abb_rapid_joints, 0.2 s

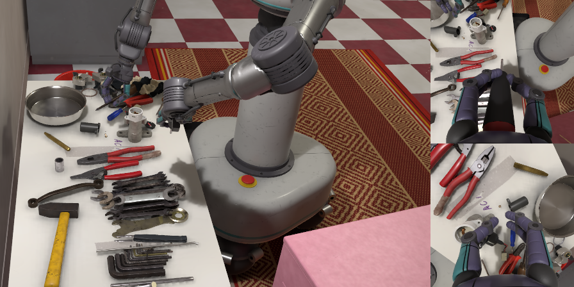R joints 93 -21 5 72 -58 -2 112, 388 -24 103, 30 15 -94, 81 -57 17, 9, tips 0 -10 96, 8 9 97, -8 10 97. L joints 73 61 67 100 -52 -40 -1, 274 163 166, -9 -66 -75, -99 13 0, 8, tips 0 11 95, 8 -6 94, -8 -12 96. Torso joints 16. Camera 475 1153 838, -24 -78 -58, -97 21 11
T_ROB_R: MoveAbsJ [92.8,-20.7,4.5,72.0,-58.0,-1.7,111.6], vmax, fine, tool0;
T_ROB_R: g_MoveTo 8.6;
T_ROB_R: Set_thumb [0.0,-10.4,96.3];
T_ROB_R: Set_index [7.6,9.3,96.7];
T_ROB_R: Set_middle [-7.6,9.8,96.7];
T_ROB_L: MoveAbsJ [73.4,61.5,66.6,99.6,-52.3,-40.0,-0.8], vmax, fine, tool0;
T_ROB_L: g_MoveTo 7.9;
T_ROB_L: Set_thumb [0.0,10.5,95.4];
T_ROB_L: Set_index [7.6,-5.6,94.5];
T_ROB_L: Set_middle [-7.6,-11.7,96.0];
Set_torso [15.7];

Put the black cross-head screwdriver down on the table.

T_ROB_R: MoveAbsJ [91.5,-24.2,-4.1,72.5,-54.2,9.2,106.4], vmax, fine, tool0;
T_ROB_R: Set_index [7.6,9.4,96.7];
T_ROB_R: Set_middle [-7.6,9.4,96.9];
T_ROB_L: MoveAbsJ [73.5,61.5,66.6,99.7,-52.4,-40.0,-0.7], vmax, fine, tool0;
T_ROB_L: g_MoveTo 0.0;
T_ROB_L: Set_thumb [0.0,-2.5,89.3];
T_ROB_L: Set_index [7.6,-1.5,92.4];
T_ROB_L: Set_middle [-7.6,5.2,88.0];
